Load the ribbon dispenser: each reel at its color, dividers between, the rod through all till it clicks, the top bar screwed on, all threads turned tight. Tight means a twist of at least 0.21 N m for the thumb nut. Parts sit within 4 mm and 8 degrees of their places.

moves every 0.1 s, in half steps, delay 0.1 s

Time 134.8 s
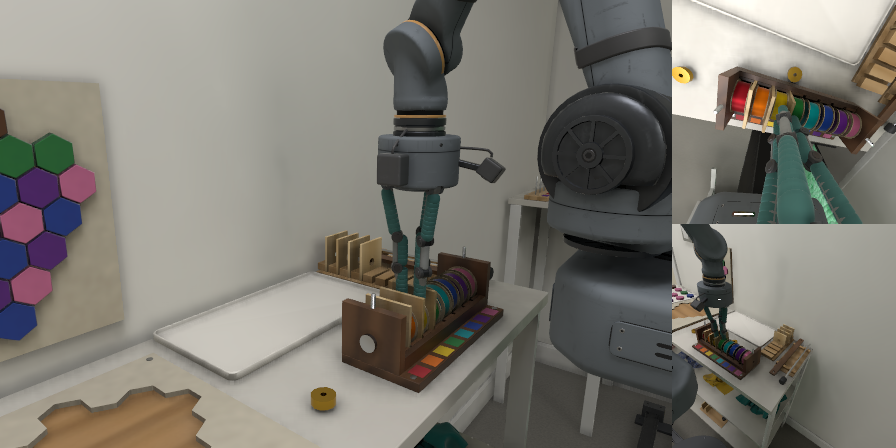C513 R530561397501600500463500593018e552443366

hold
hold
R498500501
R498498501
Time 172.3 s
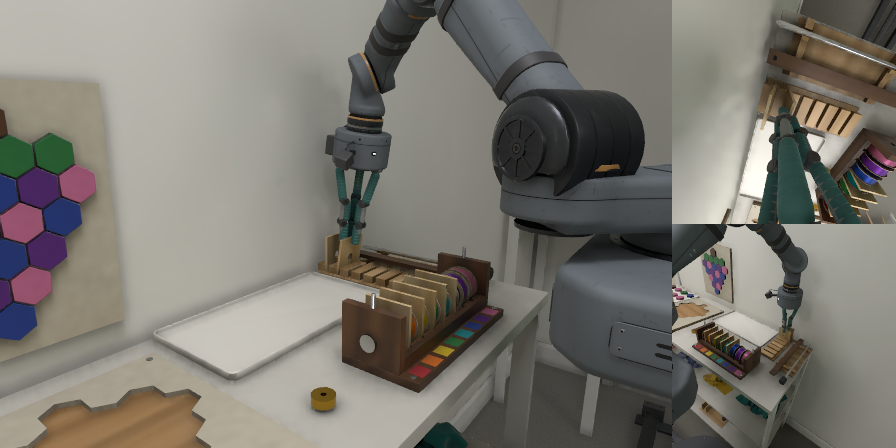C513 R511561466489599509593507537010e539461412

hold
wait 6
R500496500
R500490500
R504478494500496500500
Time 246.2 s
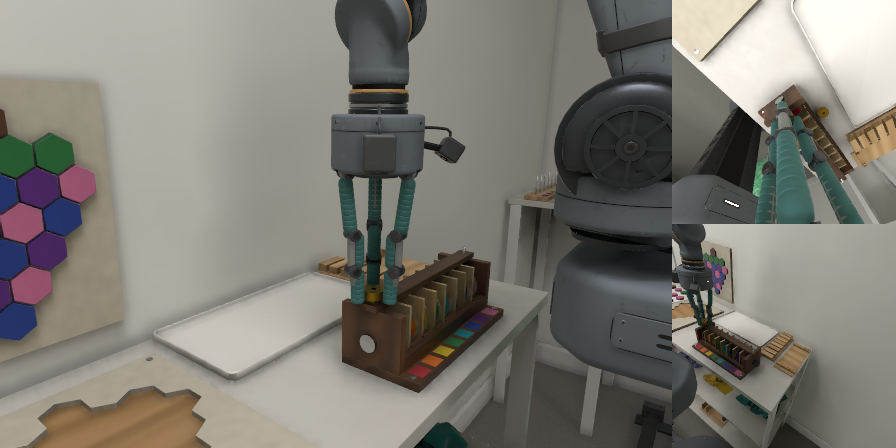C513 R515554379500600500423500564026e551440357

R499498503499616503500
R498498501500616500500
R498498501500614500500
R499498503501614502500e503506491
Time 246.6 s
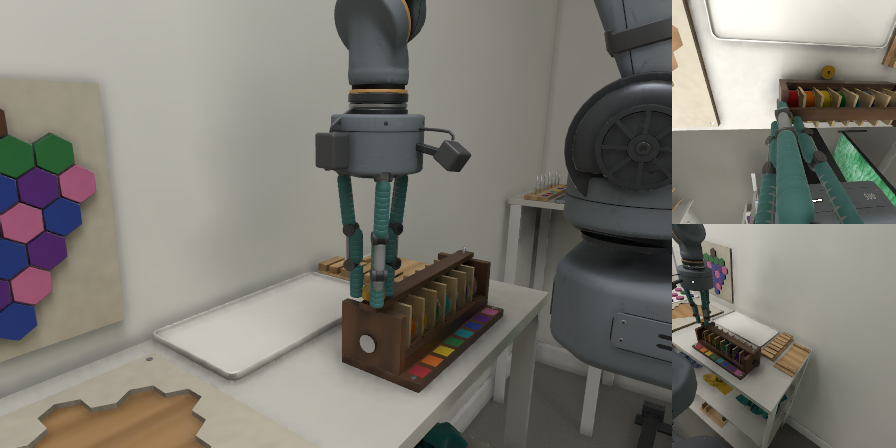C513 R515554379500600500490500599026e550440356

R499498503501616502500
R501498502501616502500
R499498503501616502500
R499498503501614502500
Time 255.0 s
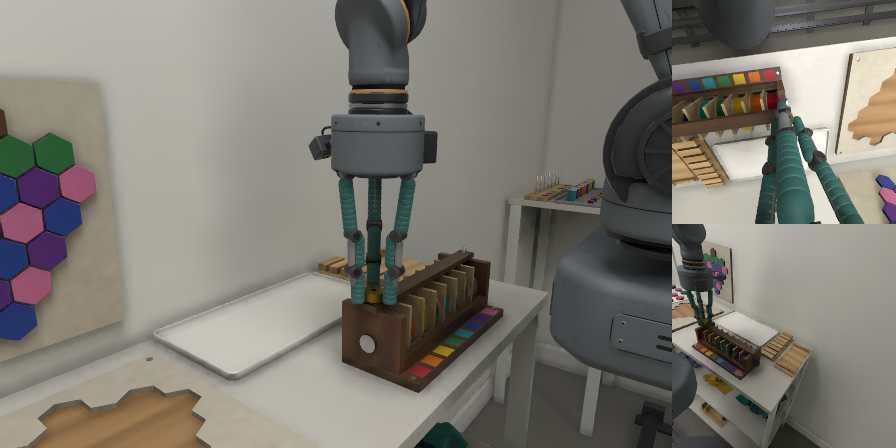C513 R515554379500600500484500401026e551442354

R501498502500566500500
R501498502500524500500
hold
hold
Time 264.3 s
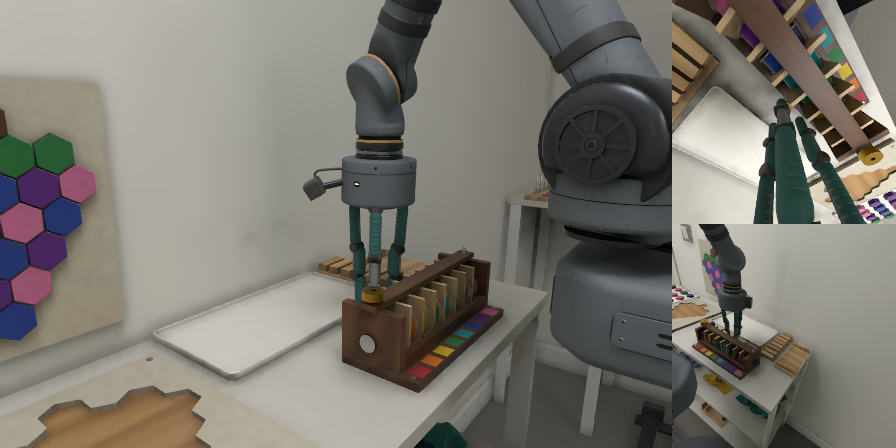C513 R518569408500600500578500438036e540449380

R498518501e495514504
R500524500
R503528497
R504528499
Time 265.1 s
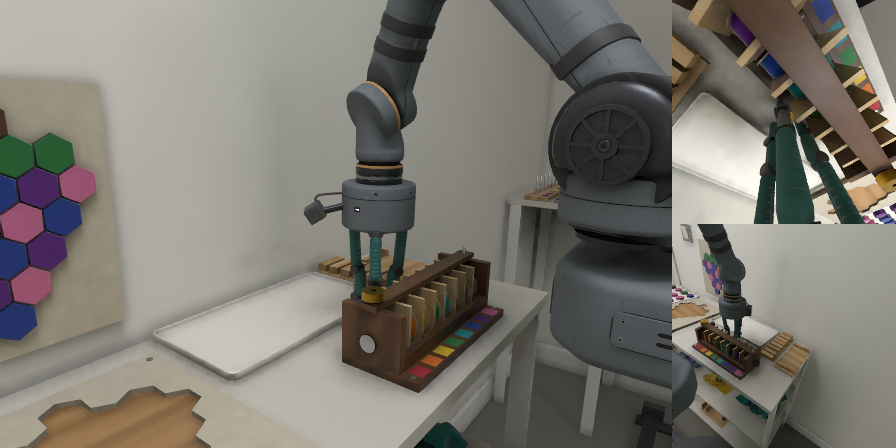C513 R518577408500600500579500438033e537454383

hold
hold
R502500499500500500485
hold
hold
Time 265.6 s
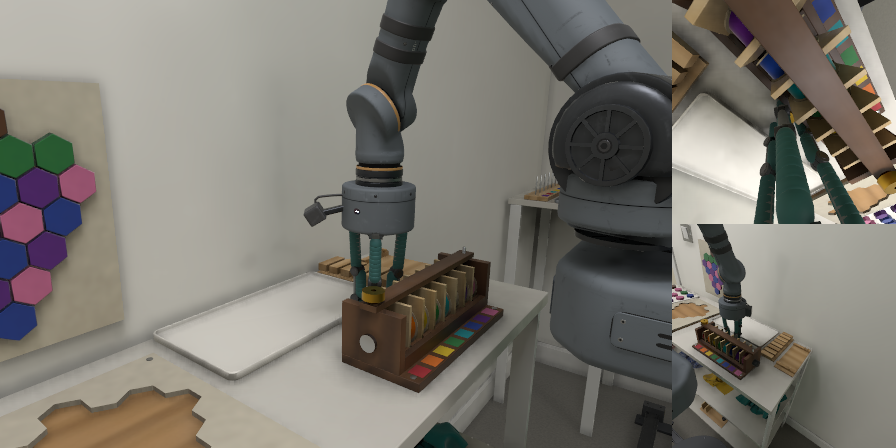C513 R518577408500600500579500438033e537454383

R500500500
hold
hold
hold
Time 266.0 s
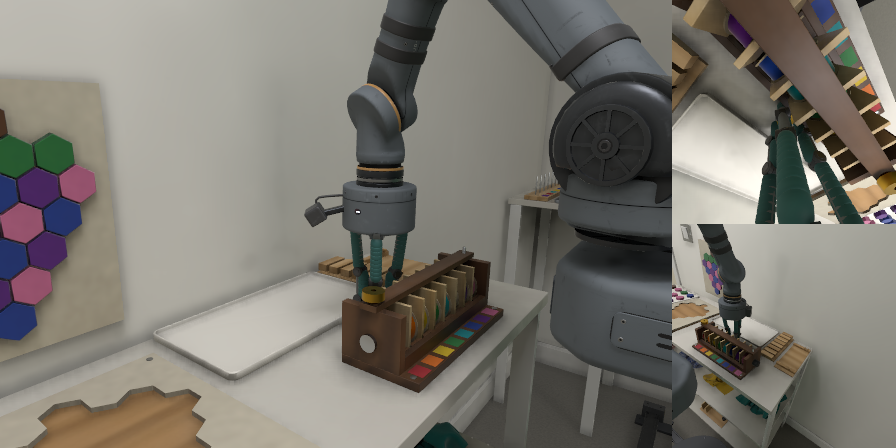C513 R518577408500600500579500438026e537454383

R500500500500500500490
R500498500
R499488503
R495472504
R495446504
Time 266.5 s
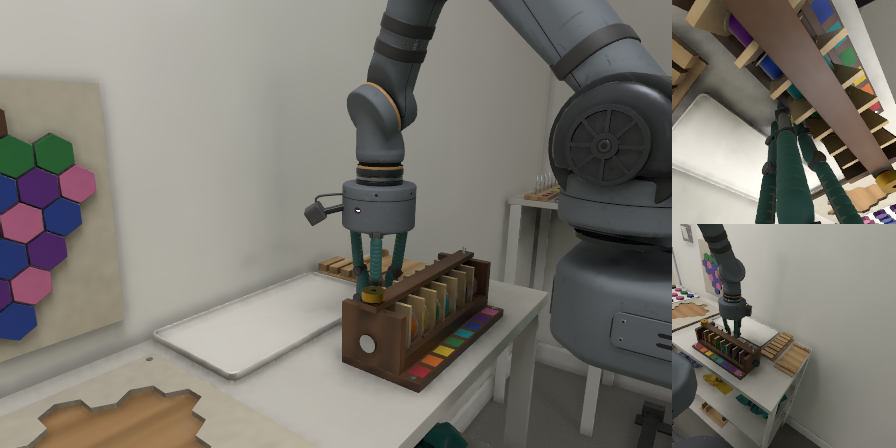C513 R518576408500600500579500438025e538453383

R495418504
R497396503
R501386504
R518398509
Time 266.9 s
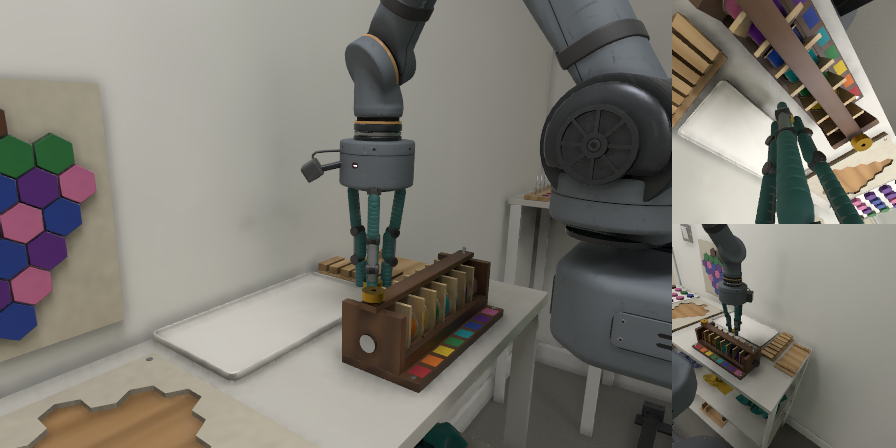C513 R517563409499600500579501438025e544446375

R537420517
R561450532499496498500
R579478541499486498500
R574496539499464498500
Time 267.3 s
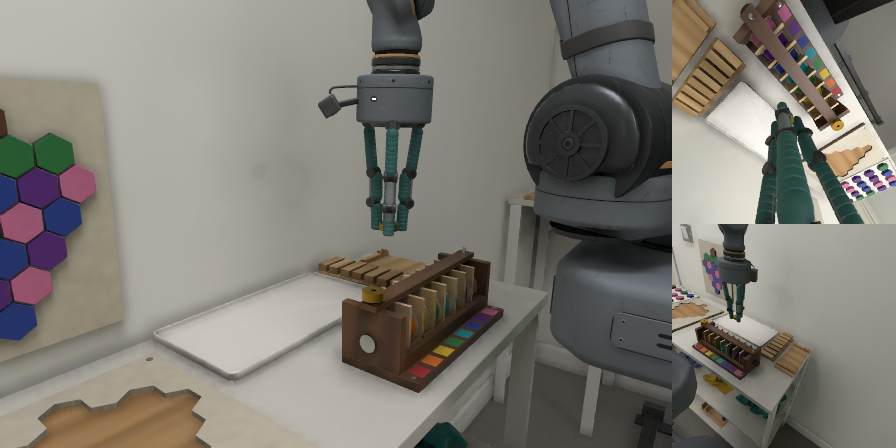C513 R525542413499600501580501439025e552440369

R556502530499442498500
R533506517501418497500
R518506509501402497500
R510506505501394497500
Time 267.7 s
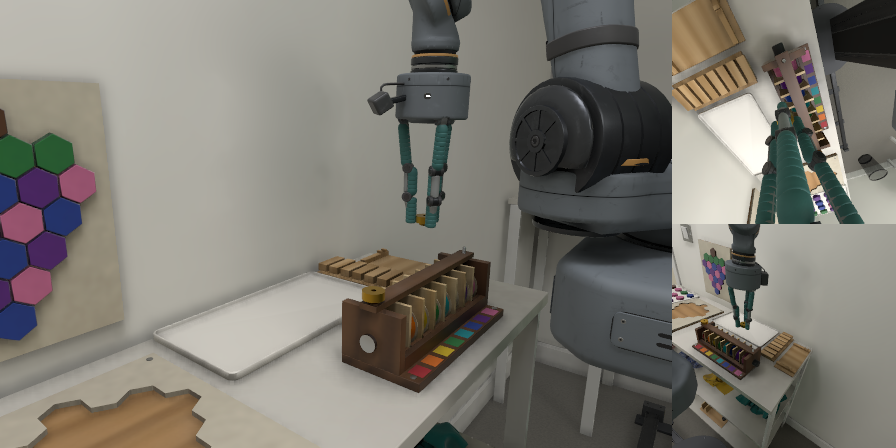C513 R537541420499600500595501469025e555439371

R510506505499392498500
R510504505499394498500
R511504507500394500500
R510506505500394500500
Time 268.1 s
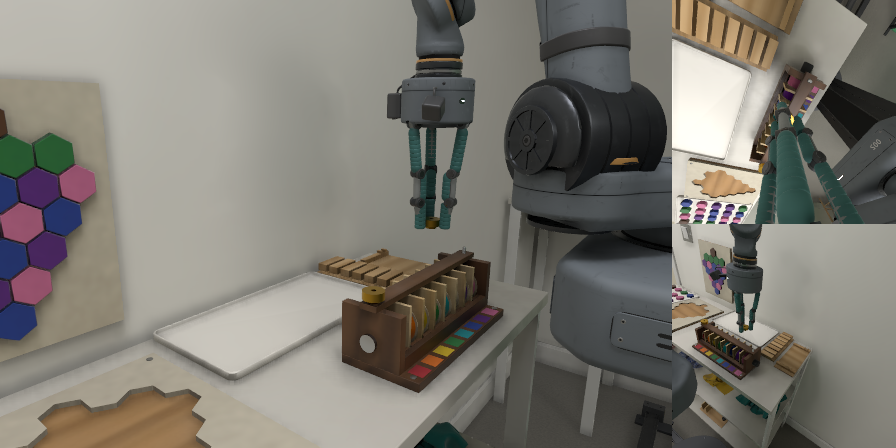C513 R539543421500600500583500555025e555439373

R510506505500394500500
R510506505499392498500
R511504507499392498500e499504503
R512504504500394500500e502506499
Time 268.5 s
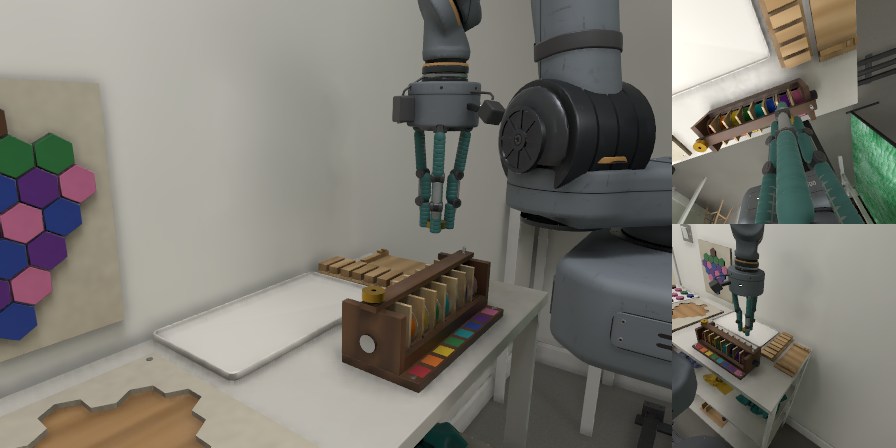C513 R542544422500600500517500599025e555439374

R512504504502394499500
R513506506502394499500
R513508508499402498500
R520510510499422498500
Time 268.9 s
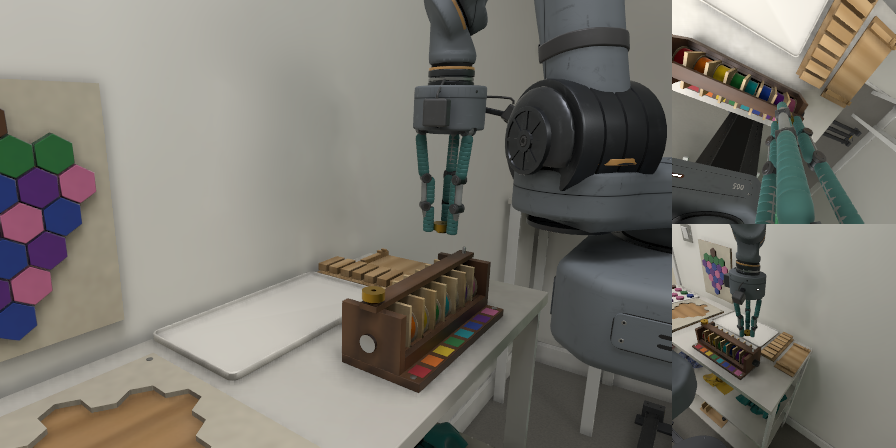C513 R544545423500600500440500580025e555440375

R528514514502446499500
R535518518500472500500
R538520519500490500500
R530516515
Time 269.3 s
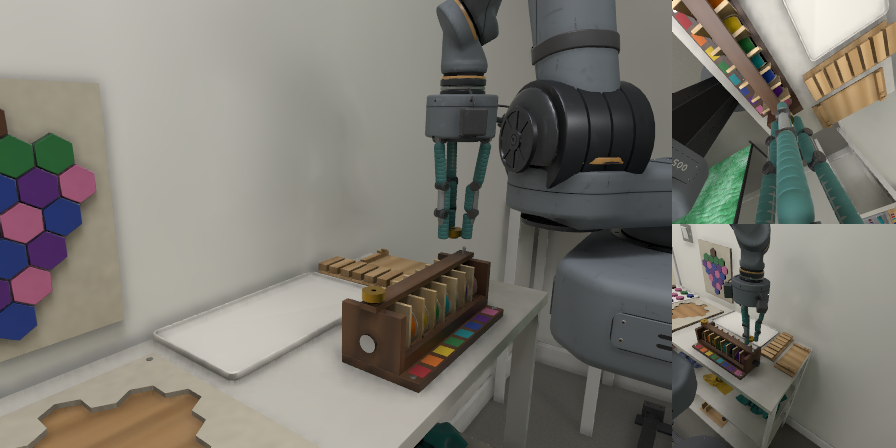C513 R550548426500600500412500547025e556440379

R520510510
R510504505
hold
hold
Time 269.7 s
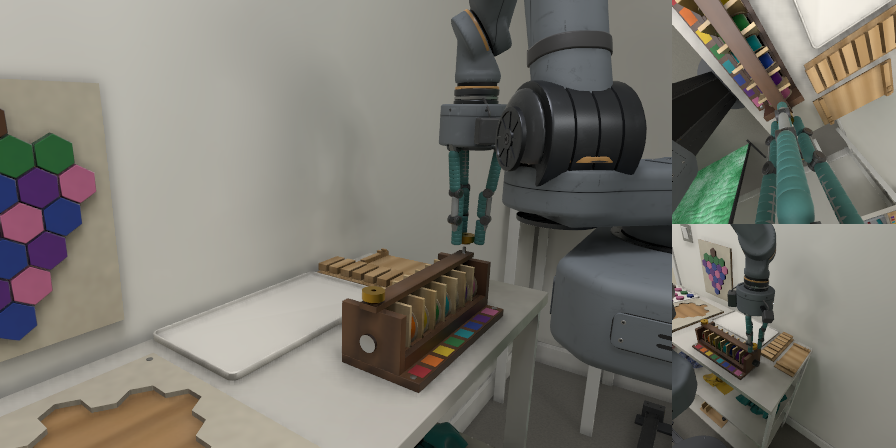C513 R555551429500600500411500546025e557441383

hold
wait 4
R497504499
R497508499
R498510501
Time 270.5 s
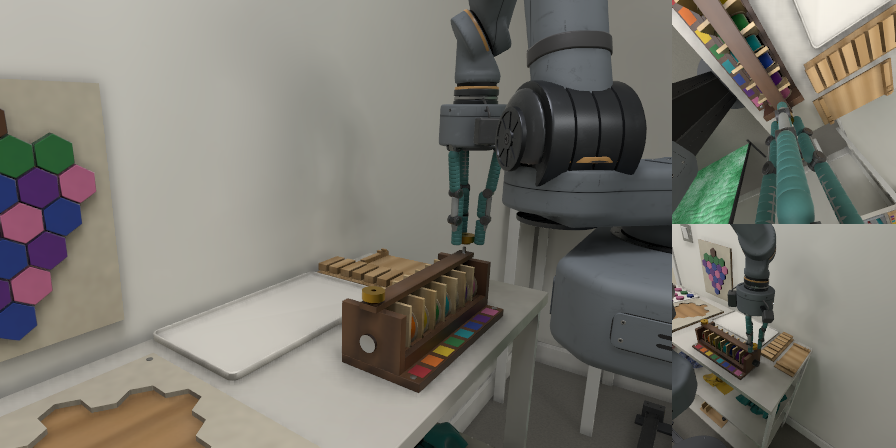C513 R555551429500600500411500546025e557441383

R500508500
R500506500
R500504500
hold
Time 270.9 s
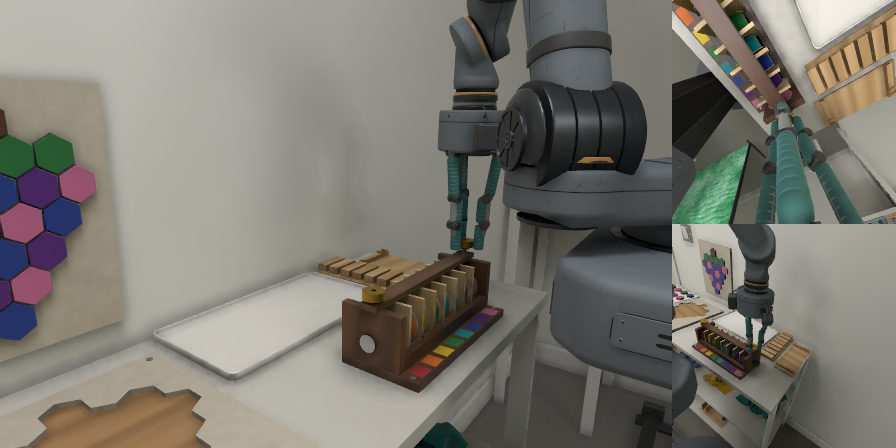C513 R554553429500600500411500546025e557441384

hold
hold
R500500500500522500500
R500500500500550500500
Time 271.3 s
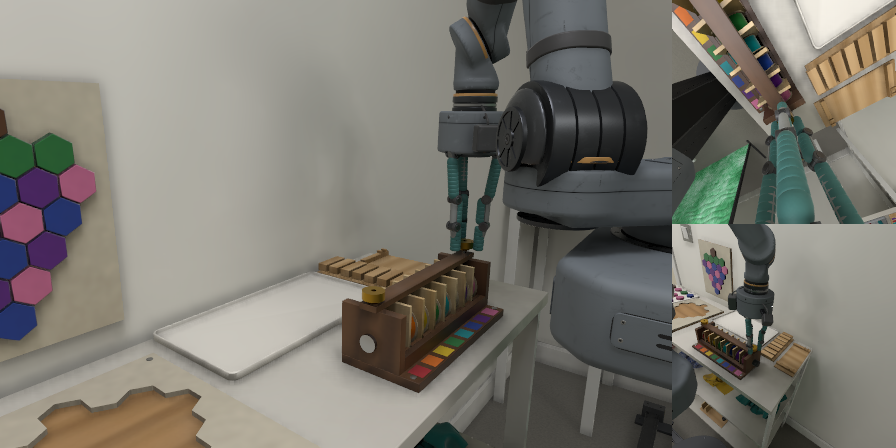C513 R554553429500600500411500546025e557441384

R500502500500578500500
R500502500500600500500
R500502500501608502500
R500500500501610502500
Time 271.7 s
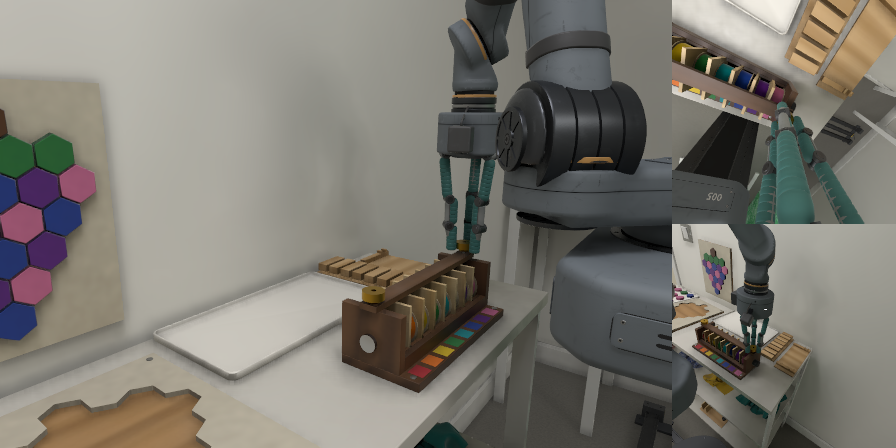C513 R554554429500600500459500591025e557441385

R500500500501612502500
R500500500501612502500
R500500500501612502500
R500500500501612502500
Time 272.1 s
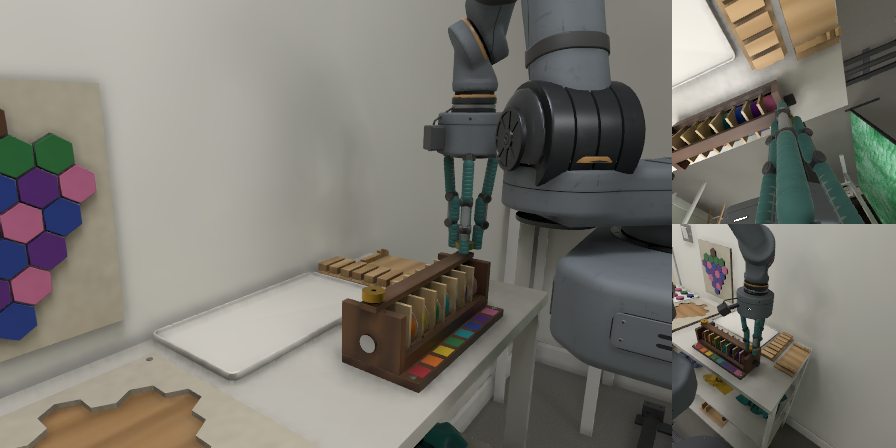C513 R554554429501600500541500591025e557441385

R500500500501610502500
R500500500501612502500
R500500500501612502500
R500500500501612502500
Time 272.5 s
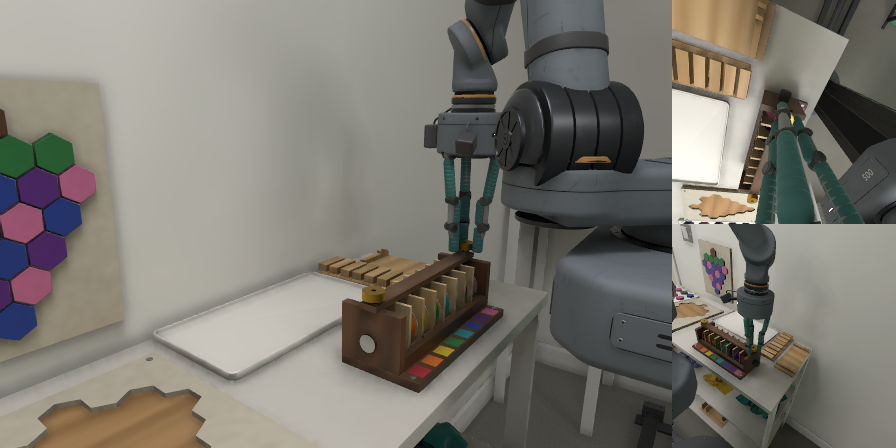C513 R554554429501600500592500539025e557441385

R500500500501612502500
R500500500501612502500
R500500500503612501500
R500500500503612501500
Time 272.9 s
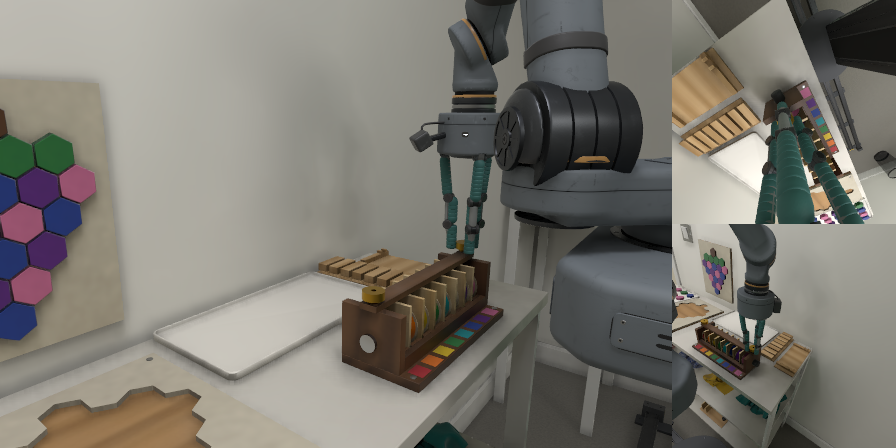C513 R554554429500600499584499446025e557441385

R500500500501610502500
R500500500501612502500e504508492
R500500500501612502500
R500500500501612502500
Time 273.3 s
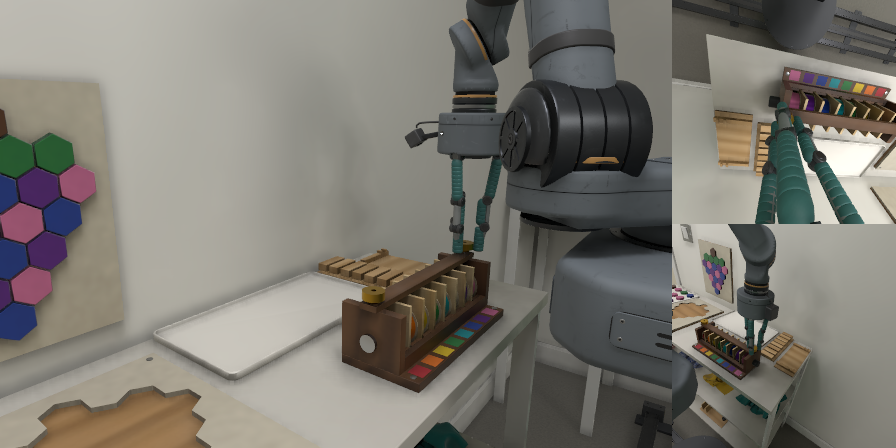C513 R554554429500600500515500401025e557441385

R500500500501612502500
R500500500501612502500
R500500500501612502500
R500500500499612503500
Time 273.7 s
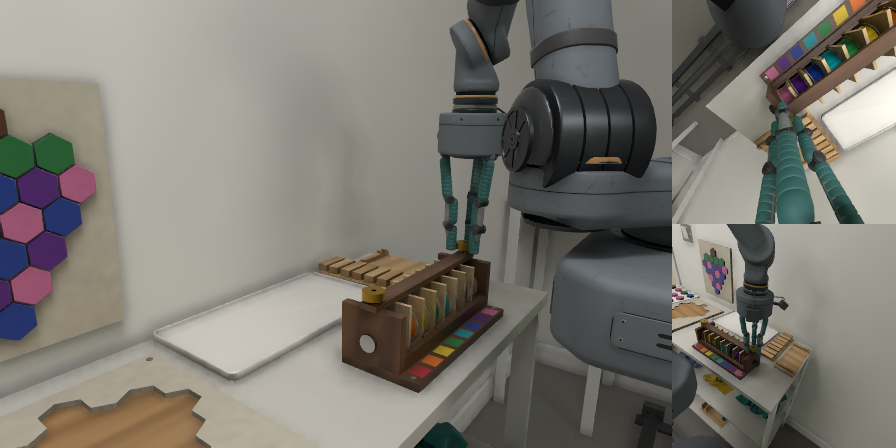C513 R554554429500600500436500424025e557442384

R500500500499612503500
R500500500501604502500
R500500500500564500500
hold
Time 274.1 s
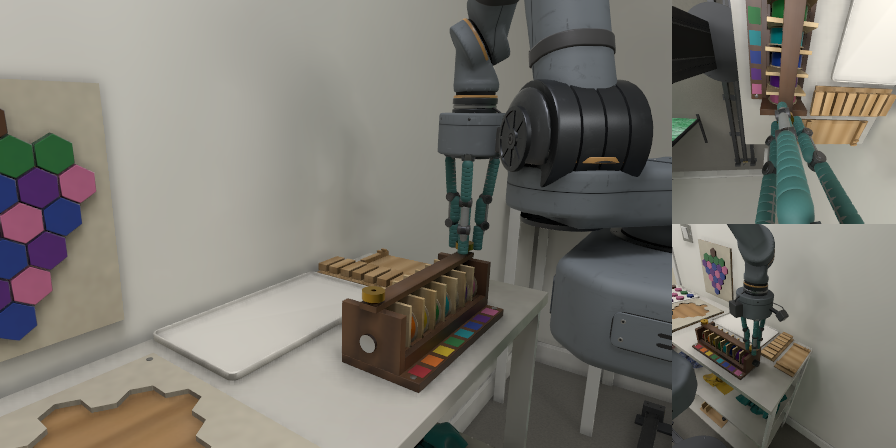C513 R554554429500600500401500485025e557441384

hold
R500500500500500500500
R500500500500502500510
R500500500500502500507
hold
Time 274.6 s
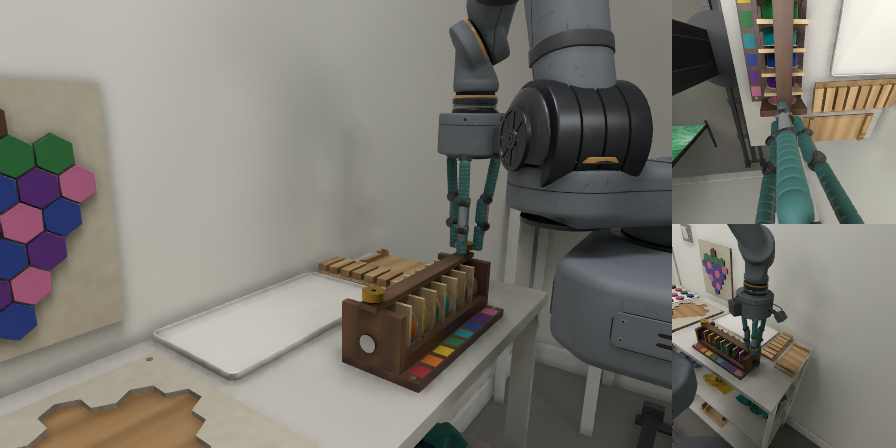C513 R554554429500600500400500495025e557441384

hold
hold
hold
R500500500500496500500
R500500500500476500500
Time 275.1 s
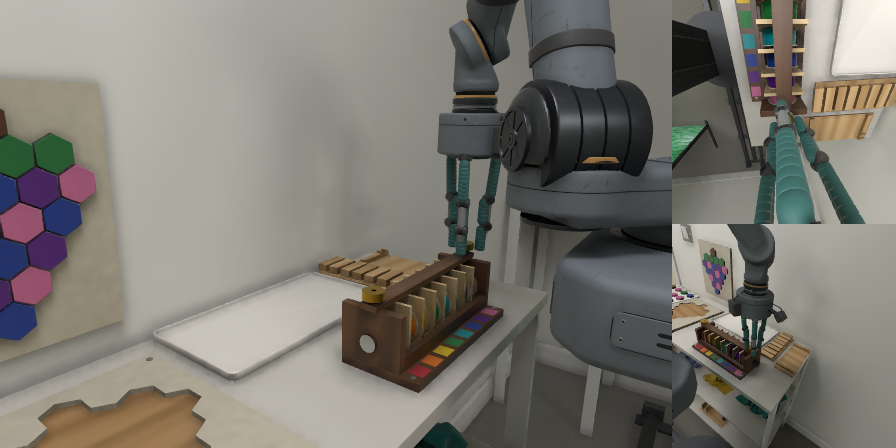C513 R554554429500600500400500496032e557441384

R500500500500452500500
R500500500500422500500
R500500500499396498500
R500500500499386498500
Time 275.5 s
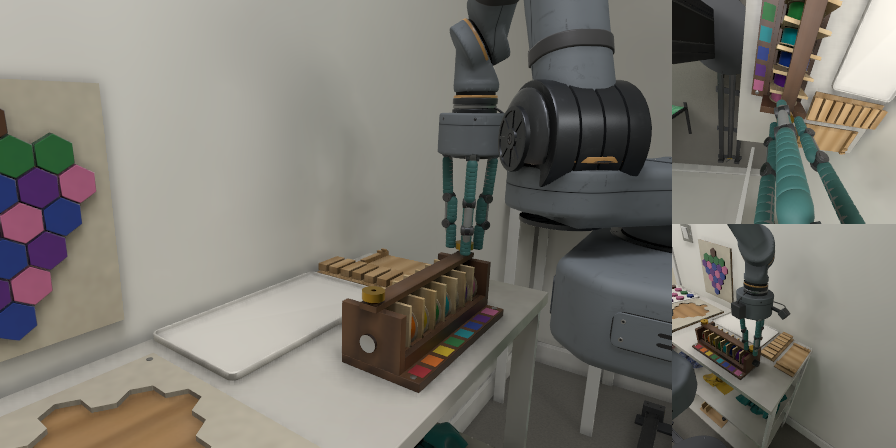C513 R554554429500600500405500470032e557441385

R500500500500386500500
R500500500500386500500
R500500500500386500500
R500500500500384500500
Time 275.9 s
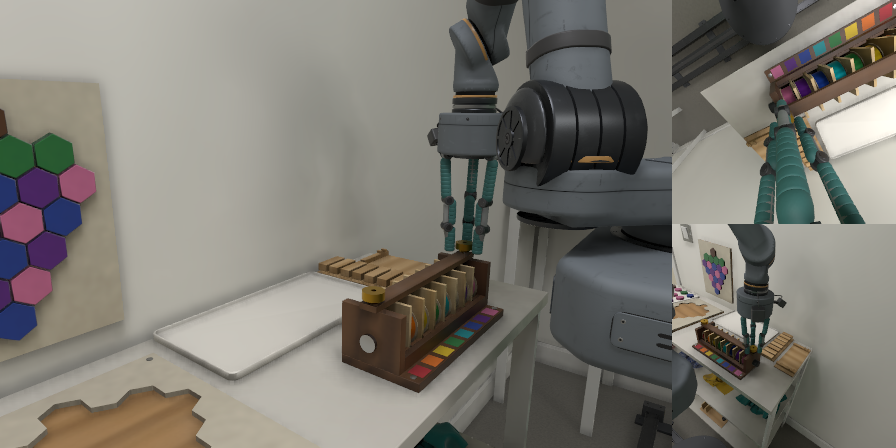C513 R554554429500600500471500404032e557441385

R500500500500384500500e503506495
R500500500500384500500
R501500497499384498500
R501500502501386497500
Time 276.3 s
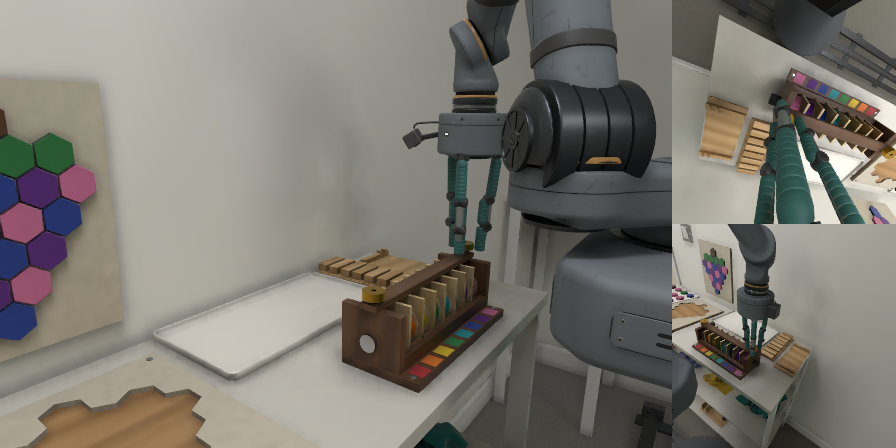C513 R554554429500600500556500417032e557442385

R501500502500386500500
R499500498500386500500
R499500498500384500500
R500500500500384500500
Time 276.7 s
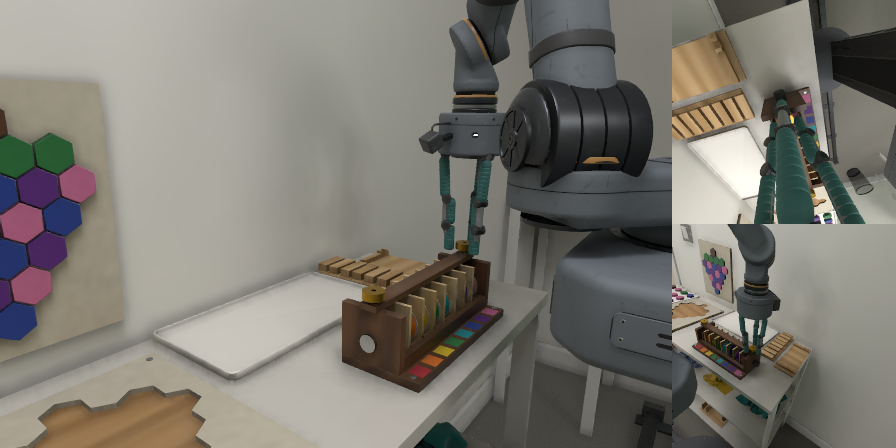C513 R554554429500600500599500490032e557441384

R501500502499384498500
R500500500499384498500
R500500500500386500500
R500500500500384500500
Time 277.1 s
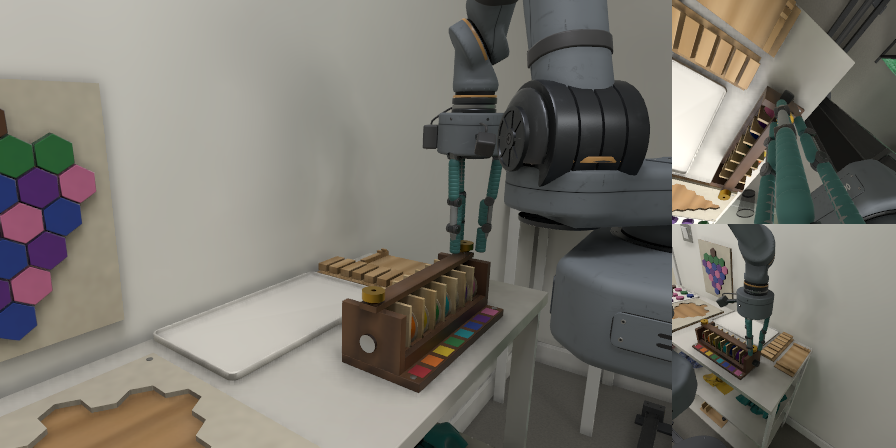C513 R554554429500600500571500570032e557441385

R500500500499384498500
R500500500499384498500
R500500500500386500500
R500500500500386500500e503506495
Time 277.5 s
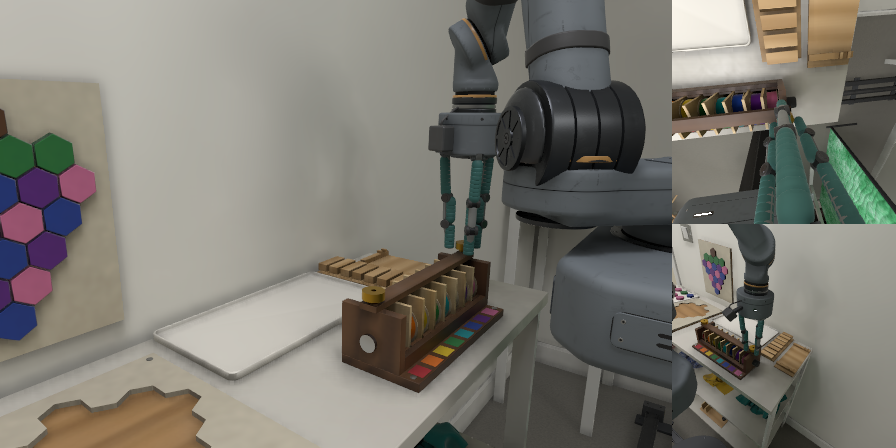C513 R554554429500600500490500600032e557441385

R500500500500386500500
R501500497500386500500
R501500502501392497500
R501500502501434497500
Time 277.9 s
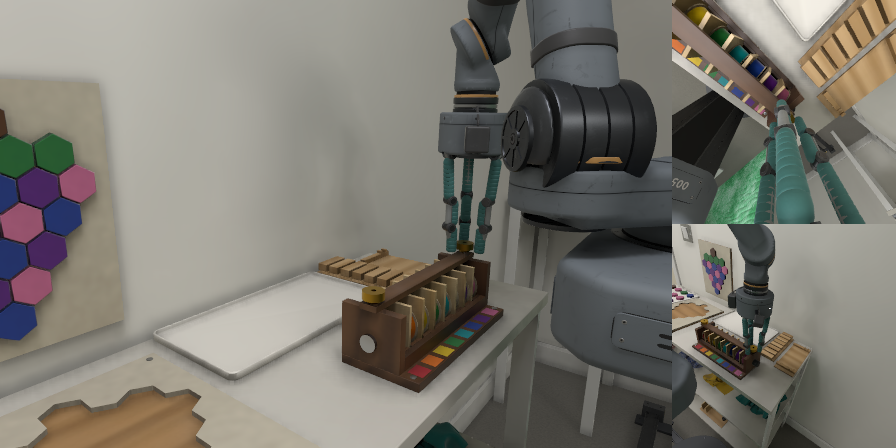C513 R554554428499600500424500565032e557442385

R499500498500476500500
hold
hold
R501500502500526500490
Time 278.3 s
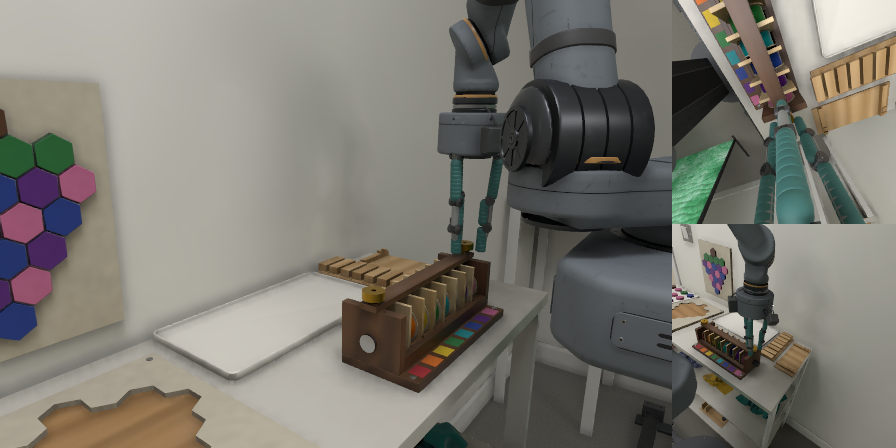C513 R554554429500600500404500529032e557441385

R500500500500552500500
R500500500500580500500
R500500500500602500500
R500500500501614502500
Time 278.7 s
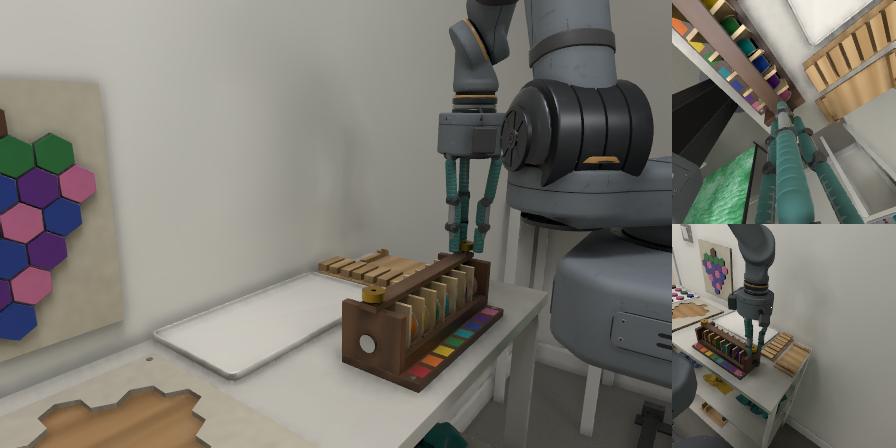C513 R554554429500600500416500554027e557441385

R500500500501616502500
R500500500500616500495
R500500500498616501500
R500500500499616503500
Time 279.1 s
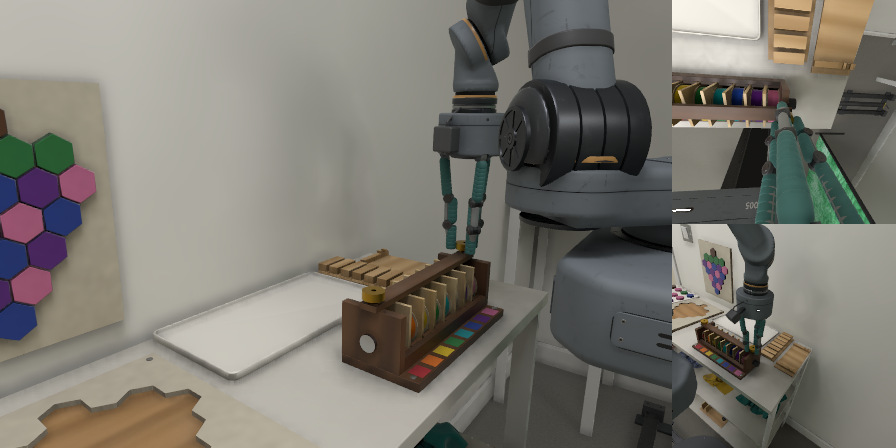C513 R554554429501600500497500600026e557441385

R500500500501616502500
R500500500501614502500
R500500500501614502500
R500500500501616502500
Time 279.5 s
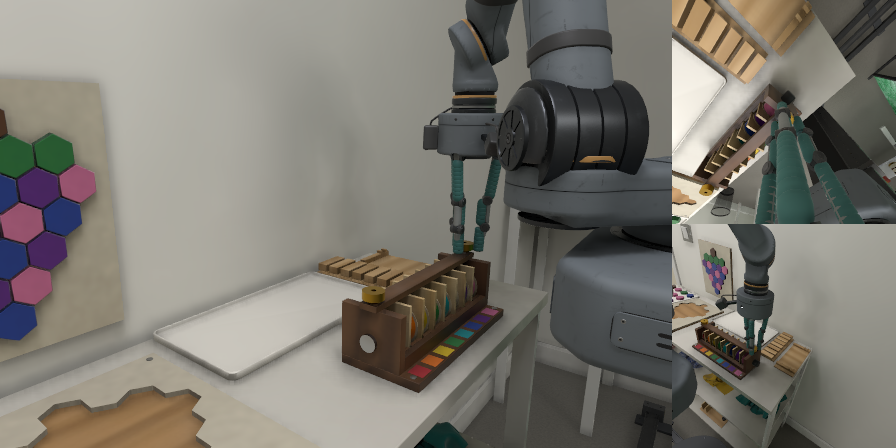C513 R554554429500600500575500567026e557441385

R500500500501616502500
R500500500501616502500
R500500500501616502500
R500498500500614500500
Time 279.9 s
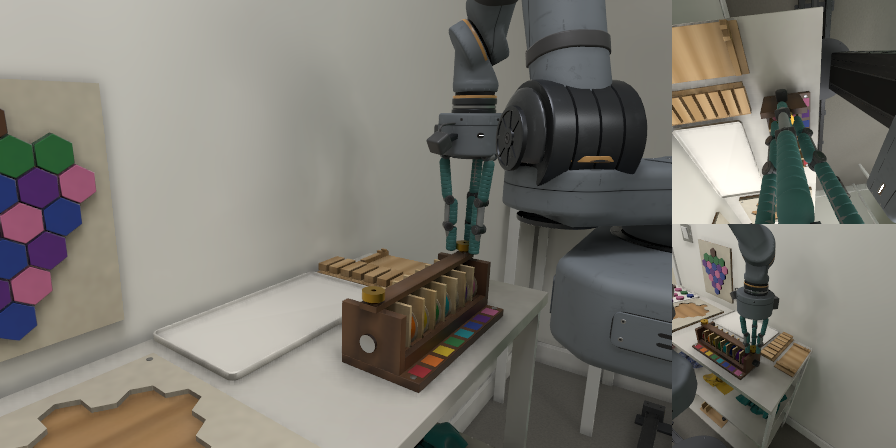C513 R554554429500600500599500484026e557441385

R500498500500616500500
R500498500501616502500
R500498500501616502500
R500498500500616500500e502506493
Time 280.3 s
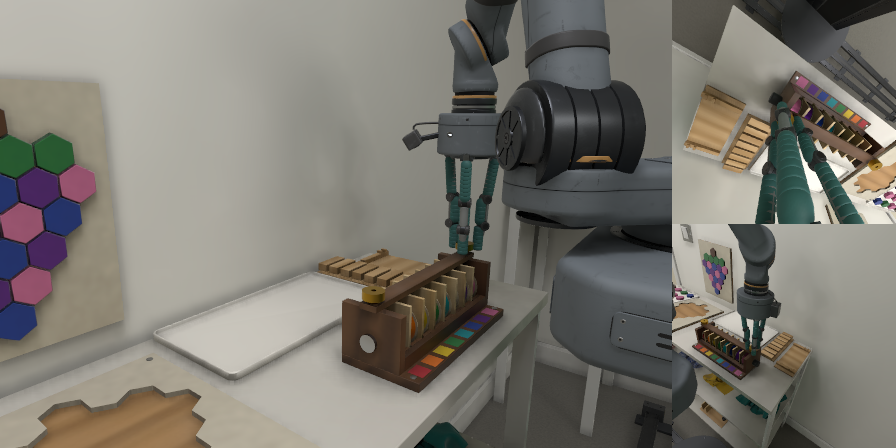C513 R554554429500600500560500420026e557441385

R500498500500614500500
R500498500501614502500
R500498500501616502500
R500498500500616500500
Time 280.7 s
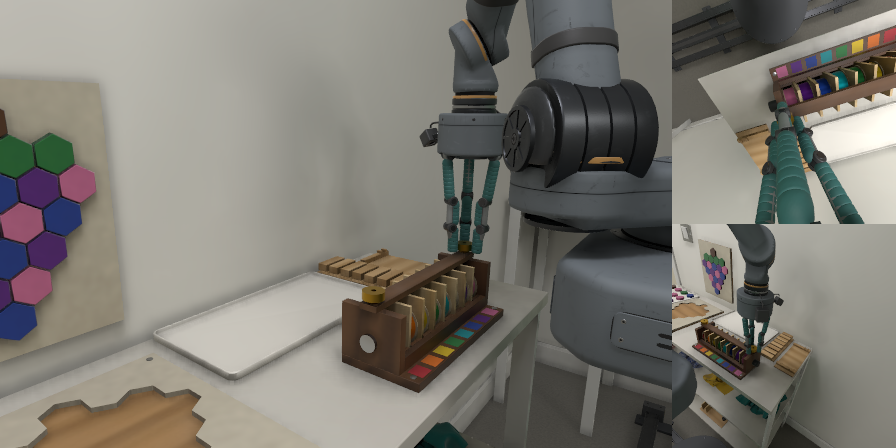C513 R554554429500600500466500406026e557442385

R500498500500614500500
R500498500500616500500
R500498500500608500500
R500498500501566502500
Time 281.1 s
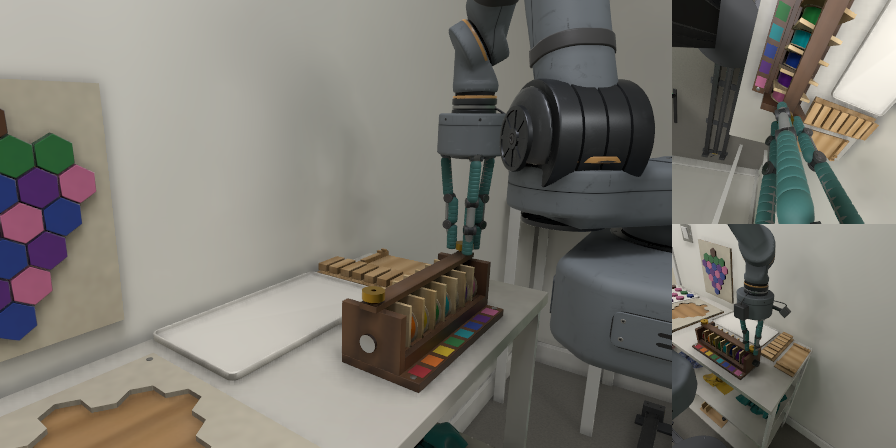C513 R554554429500600500406500466026e557441385

R500498500500522500500
R500498500500504500500
hold
R500498500500500500510
